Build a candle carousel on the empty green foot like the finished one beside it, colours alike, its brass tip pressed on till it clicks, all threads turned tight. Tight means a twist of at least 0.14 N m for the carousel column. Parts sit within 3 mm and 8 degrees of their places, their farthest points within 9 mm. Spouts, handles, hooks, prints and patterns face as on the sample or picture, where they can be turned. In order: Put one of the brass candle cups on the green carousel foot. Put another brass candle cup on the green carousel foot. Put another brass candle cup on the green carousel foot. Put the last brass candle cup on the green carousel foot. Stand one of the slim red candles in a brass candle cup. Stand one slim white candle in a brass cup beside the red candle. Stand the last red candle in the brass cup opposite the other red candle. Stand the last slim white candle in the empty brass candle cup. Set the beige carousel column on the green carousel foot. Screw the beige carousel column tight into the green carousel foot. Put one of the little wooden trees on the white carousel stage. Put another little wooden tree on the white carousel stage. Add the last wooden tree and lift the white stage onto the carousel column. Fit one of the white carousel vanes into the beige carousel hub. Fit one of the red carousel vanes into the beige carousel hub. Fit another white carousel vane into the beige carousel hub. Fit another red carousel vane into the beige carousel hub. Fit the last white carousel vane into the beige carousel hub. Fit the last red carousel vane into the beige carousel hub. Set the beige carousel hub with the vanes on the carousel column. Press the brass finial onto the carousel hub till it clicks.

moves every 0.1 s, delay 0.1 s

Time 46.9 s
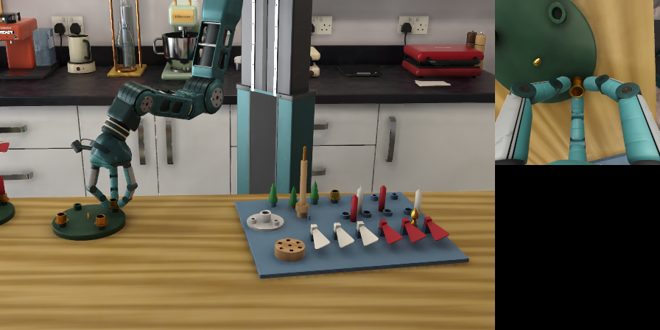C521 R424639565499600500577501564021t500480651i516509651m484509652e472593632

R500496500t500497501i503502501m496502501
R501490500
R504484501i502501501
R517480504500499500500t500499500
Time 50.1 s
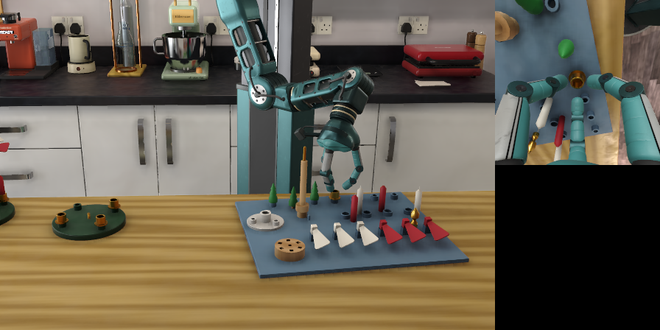C521 R555634581500600500562500579031t500476652i520512652m480512652e516591636

hold
R500506500
R500511500
R499512500
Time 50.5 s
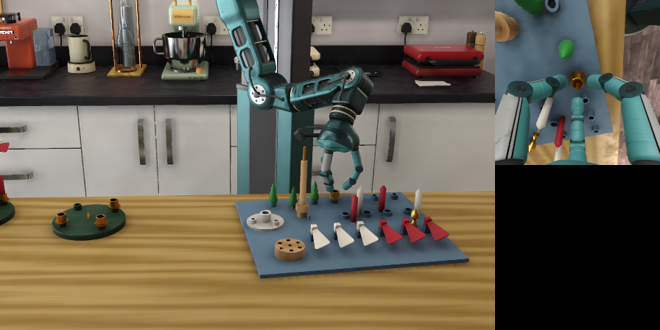C521 R555635581500600500562500579031t500476652i520512652m480512652e515591636

R499510500
R500507500
hold
hold
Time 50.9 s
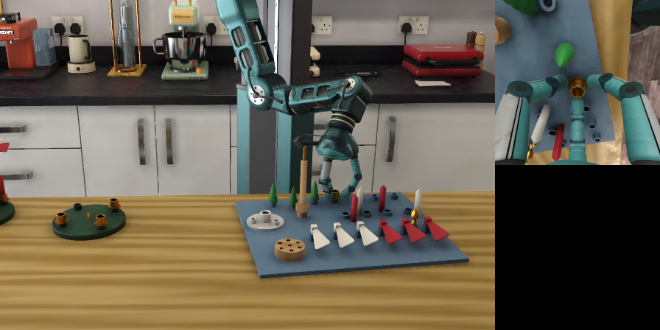C521 R554640581500600500562500579031t500476652i520512652m480512652e515591636

hold
Rt500502500i498499500m502499500
R500500500t500505500i496498500m504498500
R500501500i496497500m504497500
Rt500505500i496497500m504497500
Rt500501500i499499500m501499500
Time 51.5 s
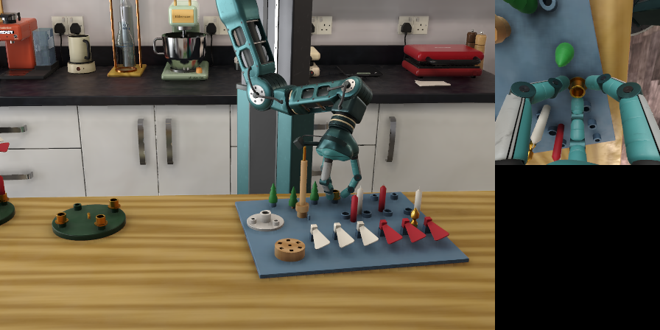C521 R555640581500600500562500579024t500480652i518510653m482510653e515591636

Rt500504498i494497497m506497497
Rt500502500i498499500m502499500
R499498500t500502500i497498499m503498499
R499491500t500505498i493496497m506496497
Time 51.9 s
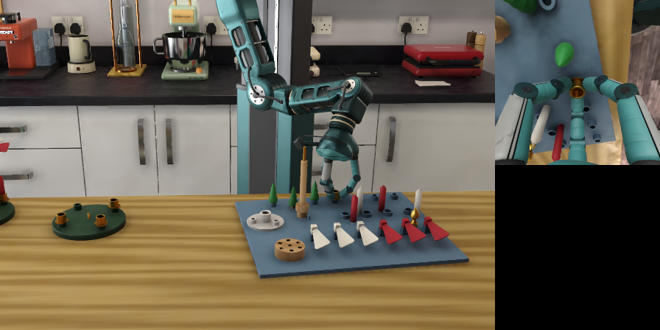C521 R555640581500600500562500579018t500483652i515509652m485508652e515591636

R498482501t500506497i492495495m508495495
R489474502500501500500t500506497i492495496m508495496
R477470503500502500500
R462474503500504500500
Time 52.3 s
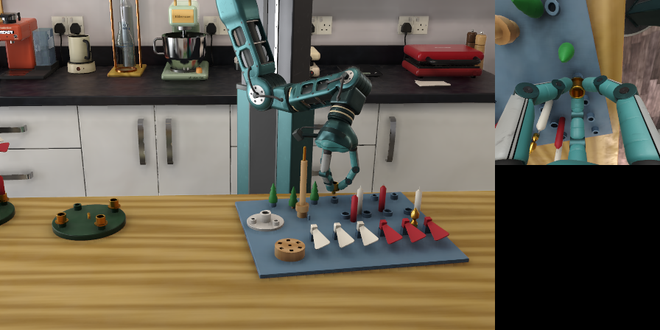C521 R554635581500600500562500579016t500483652i514508652m486508652e514591636

R451481503500504500500
R446488502500503500500
R445492501500503500500
R446495500500504501500
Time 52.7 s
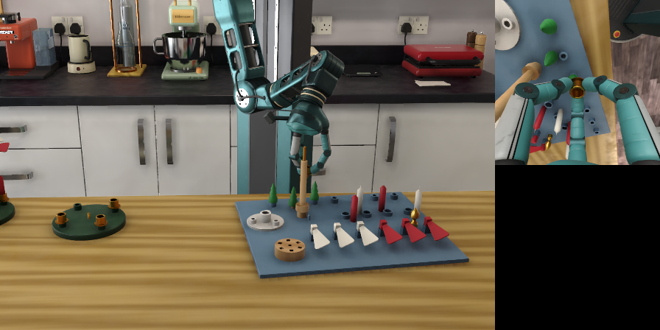C521 R534624583501600499566500575016t500483652i514508652m486508652e504595640

R446497498500504501500
R446498497500504501500
R445499497500504501500
R445499496500503501500
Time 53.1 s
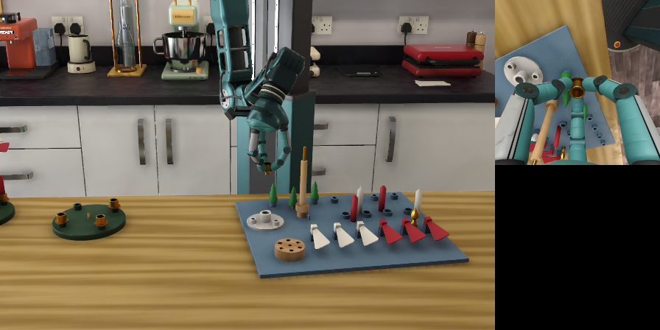C521 R510623582501600499570500571016t500483652i514508652m486508652e494597646

R445499495499503501500
R446500495499504501500
R446501495500504501500
R446501494500504501500
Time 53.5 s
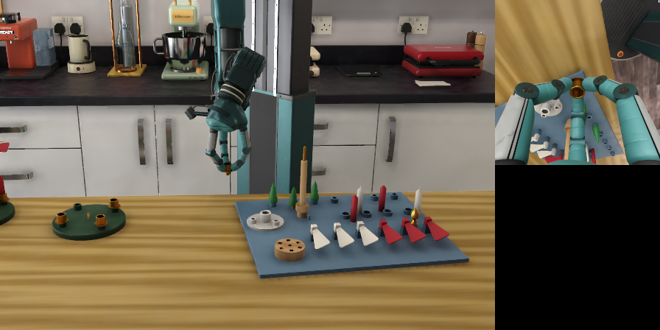C521 R486622581501600499574500567016t500483652i514508652m486508652e490598649

R446501493500504501500
R446501492500503501500
R446502492499503501500
R446502492500504501500
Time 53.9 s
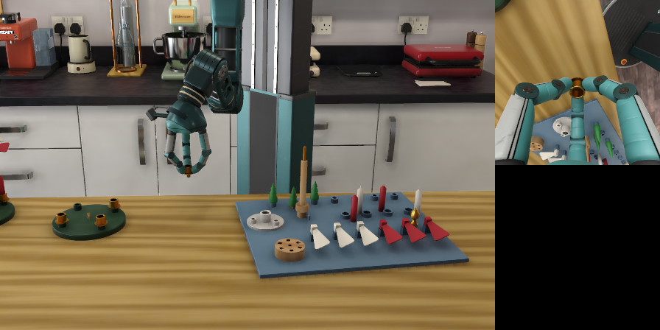C521 R463623578501600500577500563016t500483652i514508652m486508652e486597646

R446502491500504501500
R446503491500504501500
R446504491500503501500
R446505491500503500500
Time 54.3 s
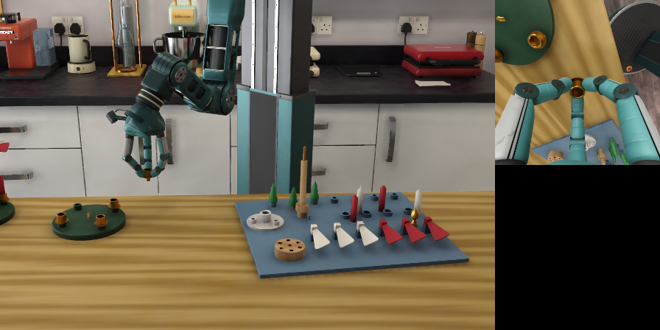C521 R439624575500600500581500559016t500483652i514508652m486508652e479596639

R447505490500504500500
R449505490500504501500
R452506490500503501500
R460508492499503501500
